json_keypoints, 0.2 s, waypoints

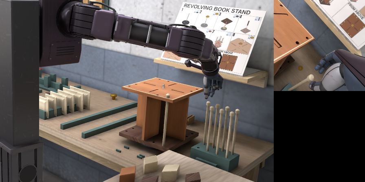R 620 -231 260, -1 0 -100, 95 31 -1, 26, tips 13 20 105, 20 58 105, 6 59 105, -8 34 55, -18 33 50. Base. Camera -660 -1161 696, 67 70 -27, 73 -68 6
{"arm": {"points": [620.2, -231.4, 380.5, 597.7, -238.4, 260.6, 641.4, -224.1, 260.4], "thumb": [13.0, 19.9, 104.8], "index": [19.6, 58.4, 105.4], "middle": [5.7, 58.6, 105.1], "ring": [-8.2, 34.3, 55.5], "little": [-18.1, 33.3, 49.8]}, "base": [0.0, 0.0, 0.000]}

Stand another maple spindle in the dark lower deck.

{"arm": {"points": [624.5, -234.2, 378.1, 602.3, -241.4, 258.2, 646.3, -227.2, 258.1], "thumb": [13.0, 19.4, 104.8], "index": [19.6, 58.5, 105.4], "middle": [5.6, 59.5, 105.2], "little": [-18.3, 33.4, 49.5]}, "base": [0.0, -0.2, 0.000]}
